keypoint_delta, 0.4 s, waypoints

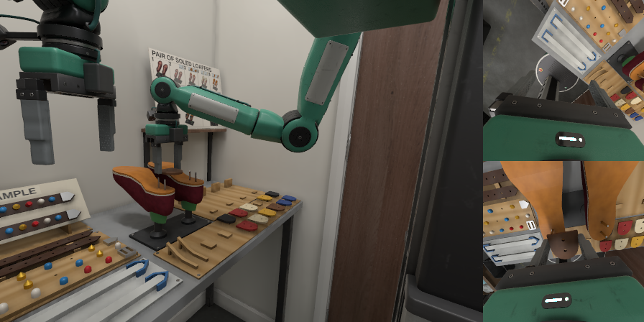R -202 146 661, 0 100 0, 54 0 84, 58. L -227 52 336, 0 100 0, 7 0 100, 110. Base. Camera 353, 1 18 98, 100 -5 0

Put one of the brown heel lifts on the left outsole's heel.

R481501482505500506494501489 L501500500500500501498500501 B500500500
